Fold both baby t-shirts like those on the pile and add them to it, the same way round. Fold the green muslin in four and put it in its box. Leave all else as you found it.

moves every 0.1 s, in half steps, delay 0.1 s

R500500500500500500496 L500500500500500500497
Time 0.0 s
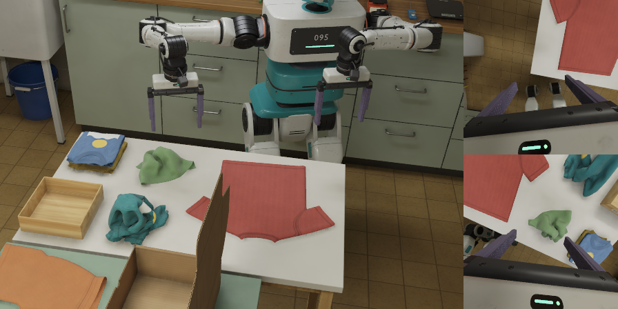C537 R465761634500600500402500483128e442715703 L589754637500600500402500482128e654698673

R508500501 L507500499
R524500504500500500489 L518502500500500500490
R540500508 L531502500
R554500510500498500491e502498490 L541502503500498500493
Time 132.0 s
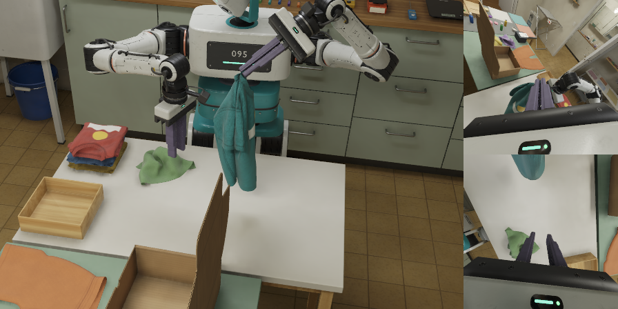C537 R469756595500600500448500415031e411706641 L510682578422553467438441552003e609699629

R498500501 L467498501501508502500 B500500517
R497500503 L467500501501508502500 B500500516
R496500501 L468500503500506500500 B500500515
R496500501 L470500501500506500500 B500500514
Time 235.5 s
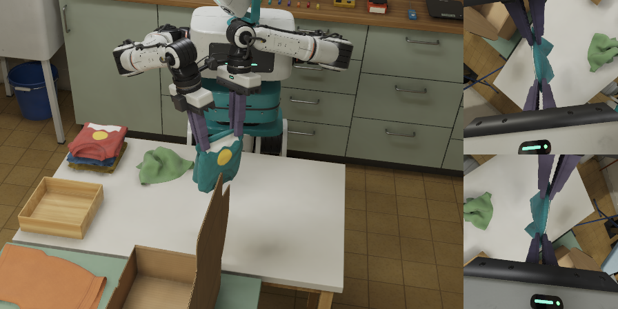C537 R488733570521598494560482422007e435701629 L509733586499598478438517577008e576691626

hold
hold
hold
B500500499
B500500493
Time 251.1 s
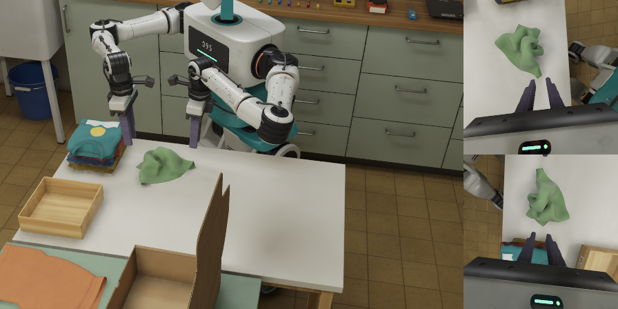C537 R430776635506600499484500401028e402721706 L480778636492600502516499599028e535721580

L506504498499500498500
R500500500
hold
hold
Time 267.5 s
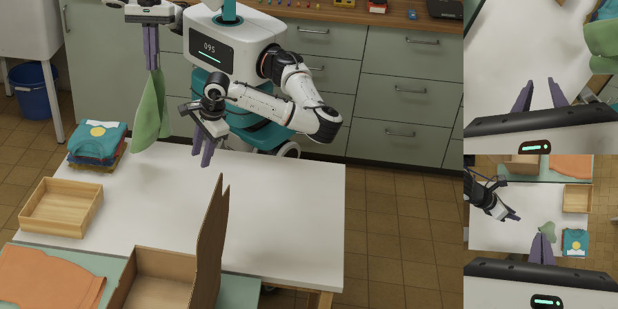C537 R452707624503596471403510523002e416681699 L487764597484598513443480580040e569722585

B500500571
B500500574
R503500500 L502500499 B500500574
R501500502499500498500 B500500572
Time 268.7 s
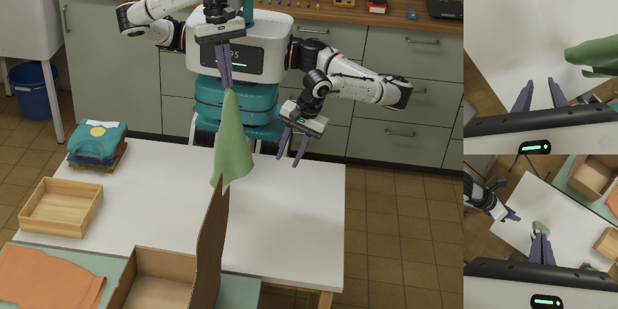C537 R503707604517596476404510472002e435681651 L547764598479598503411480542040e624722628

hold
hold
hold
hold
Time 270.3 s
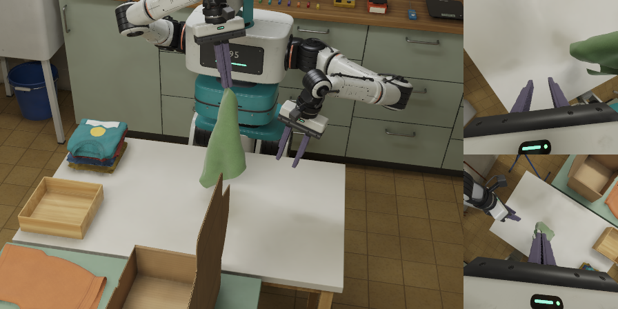C537 R502707605517596476404510472002e434681652 L547764598480598503411480542040e624722628

hold
hold
hold
hold
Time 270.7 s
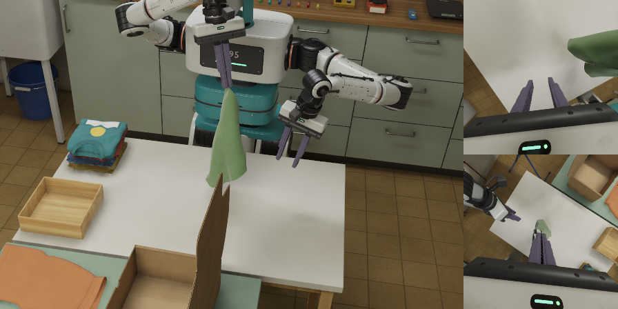C537 R502707605517596476404510472002e434681652 L547764598480598503411480542040e624722628

hold
hold
hold
hold
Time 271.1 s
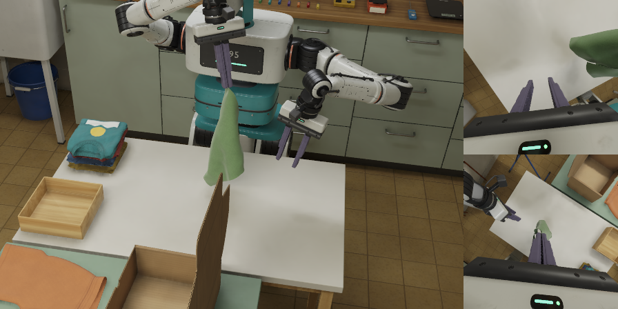C537 R502707605517596476404510472002e434681652 L547764598480598503411480542040e624722628

hold
hold
hold
hold
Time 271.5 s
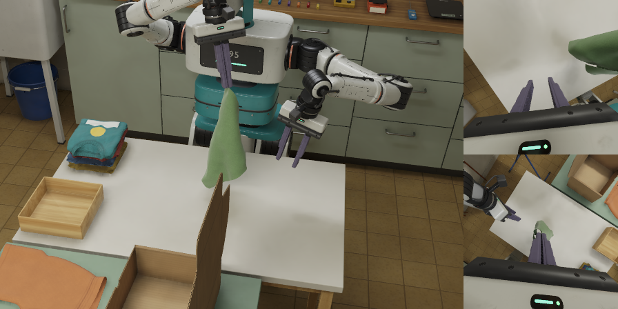C537 R502707605517596476404510472002e434681652 L547764598480598503411480542040e624722628

hold
hold
hold
hold
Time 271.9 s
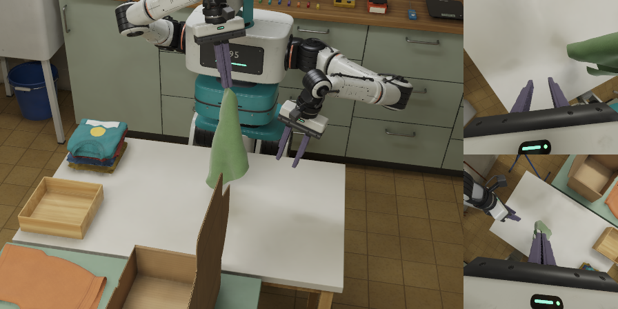C537 R502707605517596476404510472002e434681652 L547764598480598503411480542040e624722628

hold
hold
hold
hold
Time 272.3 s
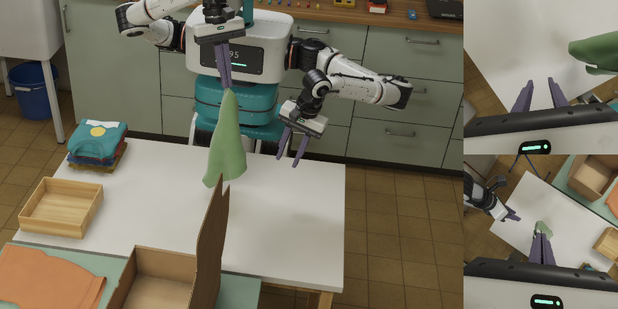C537 R502707605517596476404510472002e434681652 L547764598480598503411480542040e624722628

hold
hold
hold
hold
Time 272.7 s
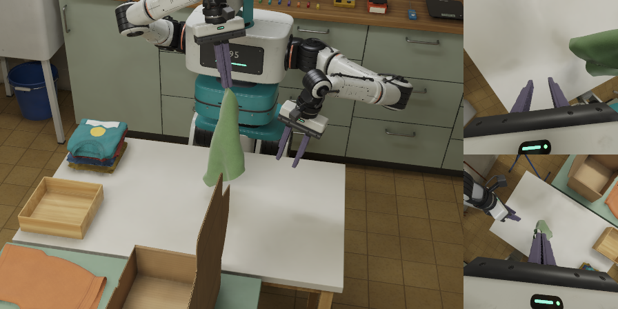C537 R502707605517596476404510472002e434681652 L547764598480598503411480542040e624722628

hold
hold
hold
hold
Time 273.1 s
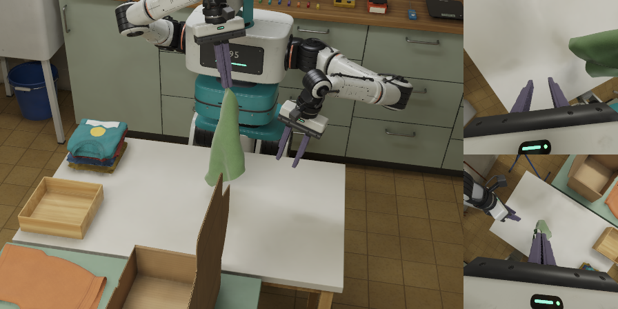C537 R502707605517596476404510472002e434681652 L547764598480598503411480542040e624722628

hold
hold
hold
hold
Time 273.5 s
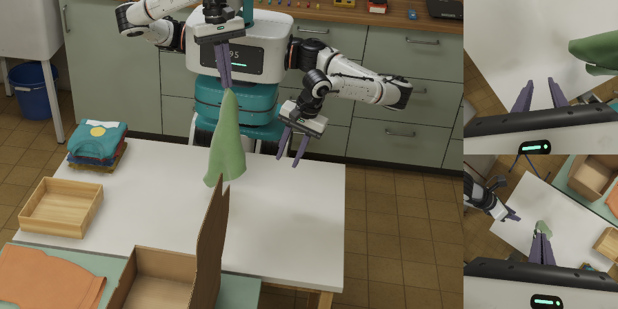C537 R502707605517596476404510472002e434681652 L547764598480598503411480542040e624722628

hold
hold
hold
hold
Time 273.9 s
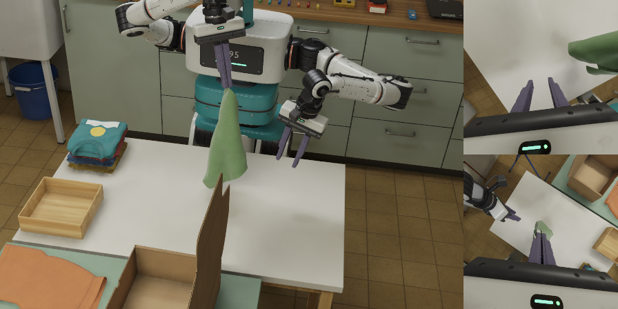C537 R502707605517596476404510472002e434681652 L547764598480598503411480542040e624722628

hold
hold
hold
hold
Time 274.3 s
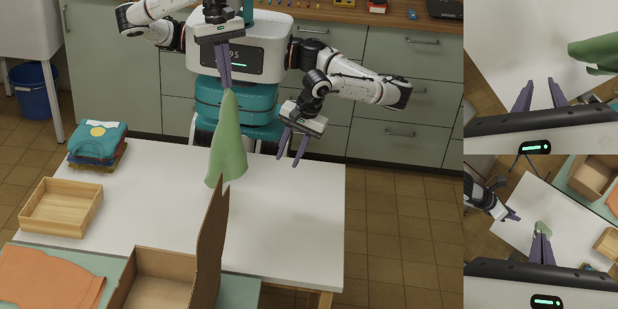C537 R502707605517596476404510472002e434681652 L547764598480598503411480542040e624722628

hold
hold
hold
hold
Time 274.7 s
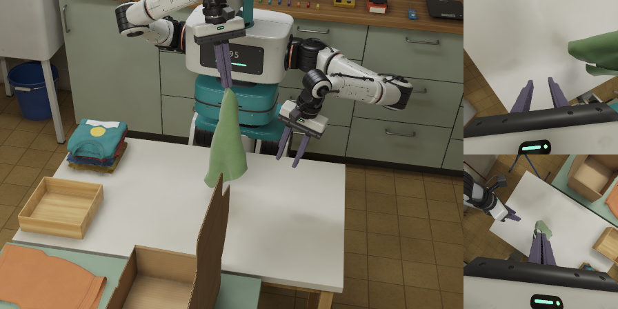C537 R502707605517596476404510472002e434681652 L547764598480598503411480542040e624722628

hold
hold
hold
hold
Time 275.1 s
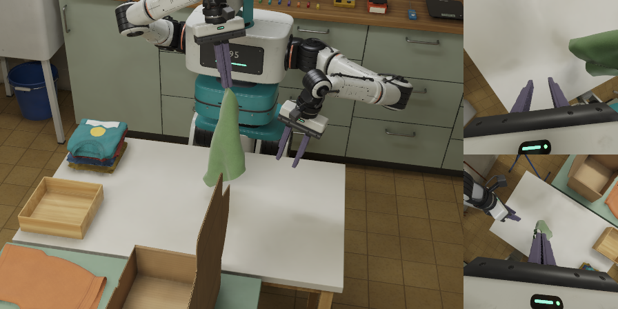C537 R502707605517596476404510472002e434681652 L547764598480598503411480542040e624722628

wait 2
R500500500500498500500 L498500501500504503500
R500500500498494501500e497492505 L497500500498508504500
R500500500498490501500 L497500500498514507500
R500500500497488503500 L496500501498518510500
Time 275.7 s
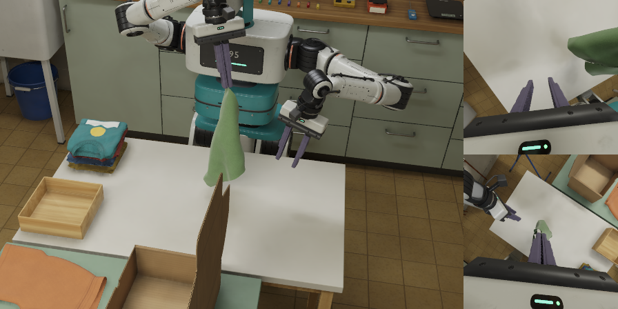C537 R502707604517596476405510470002e434681652 L547764598478598504413479545040e624722629

R500500500498488504500 L494502502496520511500
R500500500498488504500 L493502504497520513497
R500500500498486504500 L493500504497520513500
R500502500497486503500 L494500502496522511500
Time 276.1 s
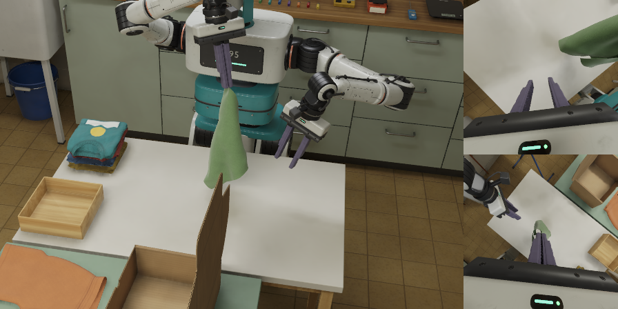C537 R502707605517596476408507462002e434681652 L545764599471596505422473557040e627724631

R500502500497486503500 L493500501496522511500
R500502500498486504500 L493502501497522513500
R500502500498486504500 L491502502497522513500
R500502500497486503500 L493502504496520511500
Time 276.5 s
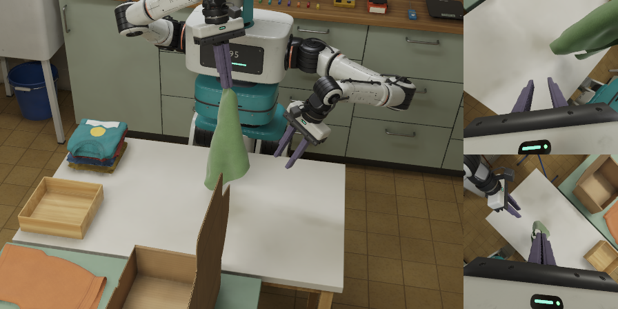C537 R502707605517596476412504452002e434681652 L544764599463593509436468570037e628725632

R498500501495486504500 L493502504496520511500
R500500500498486504500 L491500502497522513500
R500502500498486504500 L491502502497522513500
R500502500498486504500 L491502502496522511500
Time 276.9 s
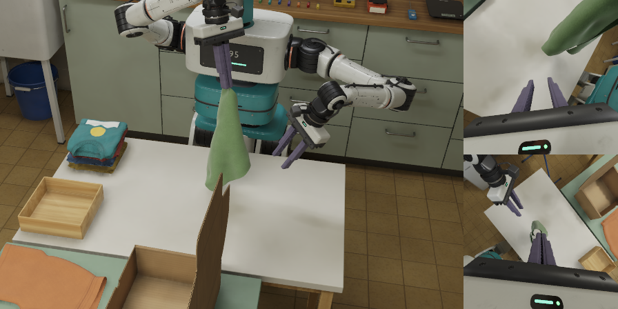C537 R502708605517596476418500443002e434682651 L542764600457589513451465580037e629727633

R500502500497486503500 L491502502496520511500
R500502500497488503500 L490500503495520512497
R500502500497488503500e497494505 L490500503493520514500
R500502500498488504500 L493502504493518514500
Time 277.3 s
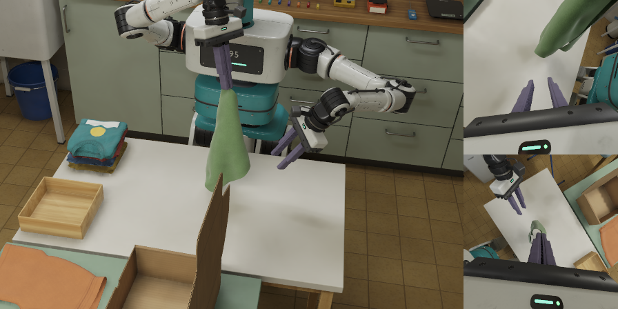C537 R502708605517596476424497435002e434683651 L540765600451586518468464588037e629728634

R500502500498490504500e498490507 L493502504490518513500
R500502500498490501500 L491502502490518513500
R500502500498490501500 L491502502490518513500
R500504500497490503500e498496504 L491500502491518515500
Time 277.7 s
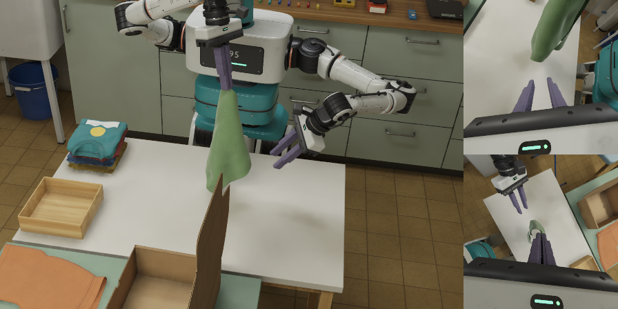C537 R502709605517596476430495429002e433681652 L538765601446582520485467593034e630730635

R500502500498488504500 L493502504491518515500
R500502500498488504500 L491502502490518513500
R500504500498490501500 L488502502490518513500
R500504500498490501500 L490500503491518515500
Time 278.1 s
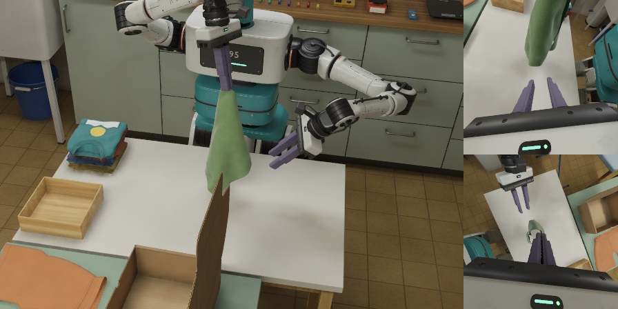C537 R502709605517596476436492423002e433681652 L536766601440577522501473596034e630731636

R500504500497490503500 L488502505493518514500
R500504500498488504500 L490502503492518512500e497502497
R500504500500488503500 L487502503490518513500
R500506500498490501500 L487502503490518513500
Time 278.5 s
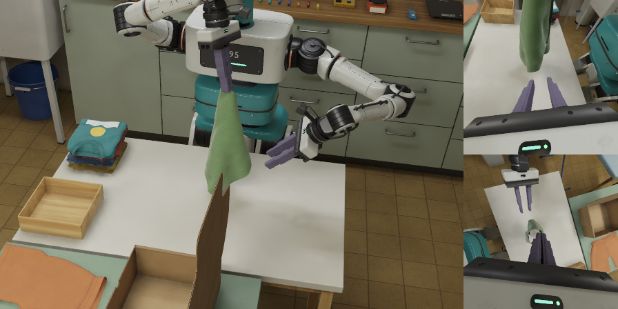C537 R502710604517596476443489419002e433682652 L534766602436572527518480596034e630733636

R500508500497490503500 L487504506491518515500
R500506500497490503500 L487504506491518515497
R500506500498488504500 L484502506490518513497
R500508500498488504500 L482502507490518513500
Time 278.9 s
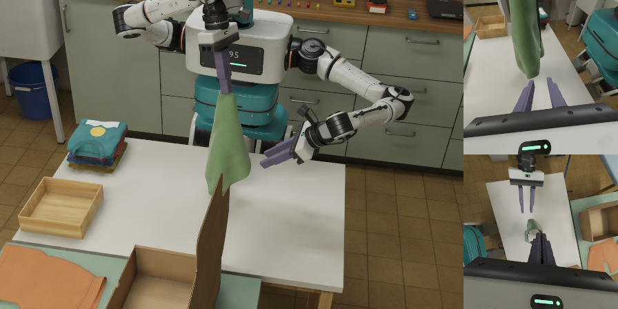C537 R502712605517596476450487415002e432683651 L531767603432566531532489594034e629735635

R500512500498490501500 L481504505493518514500
R500514500498492501500 L479506507494516515500
R500524500498492501500 L476510509501508517500
R500536500498494501500 L475512513507502518500
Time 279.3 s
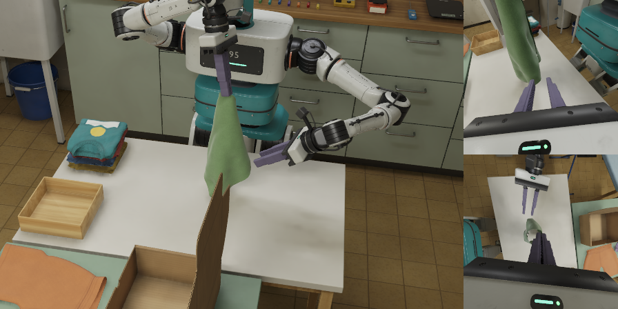C537 R502714605517596476457485411002e431684651 L527767605430561537545499589031e626738633

R500536500498496501500 L476510512507500515500
R500528500501496502500 L482508510505498512500
R500514500 L489504506
L498502501501500502500
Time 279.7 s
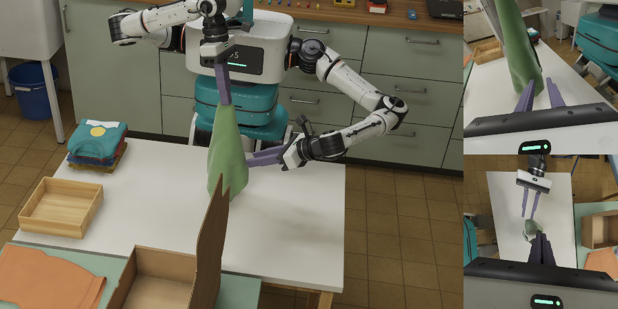C537 R502721604517596476460485410002e429688649 L522770607424551540546500589031e626742634

L500500500
hold
hold
hold
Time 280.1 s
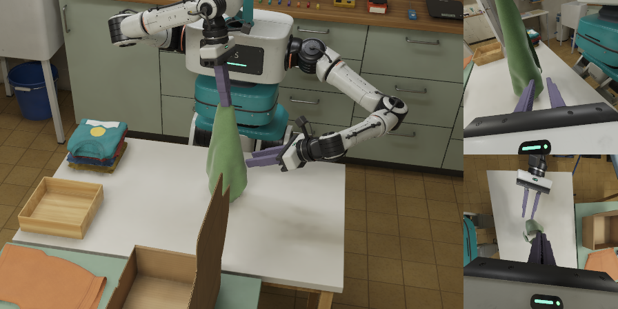C537 R502722604517596477460485409002e429688649 L521770607423550540546500589031e626743634

hold
hold
hold
hold
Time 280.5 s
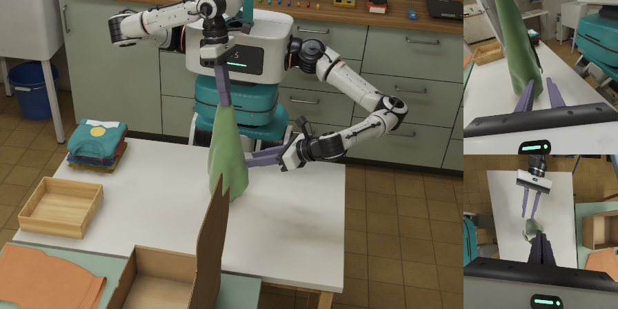C537 R502721604517596477460485409002e429688649 L521770608423550540546500589031e626743634

hold
hold
hold
hold
